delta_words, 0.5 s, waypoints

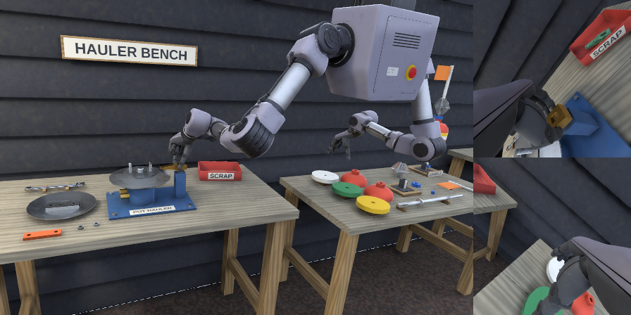R 533 437 1511, 0 100 0, -50 0 87, 96, tips 15 -12 123, 26 105 124, 5 106 125, -16 106 122, -40 102 103. L -192 432 1194, -25 96 -12, 37 -2 -93, 26, tips 16 -25 124, 22 -66 125, 5 -66 125, -12 -43 56, -28 -40 51. Base. Camera 580, 2 31 95, 100 -8 0

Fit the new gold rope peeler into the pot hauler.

R right 0 L down 10 tipaway 0 close 15t504464485i499518494m500518492r500500500l500500500 B500500500
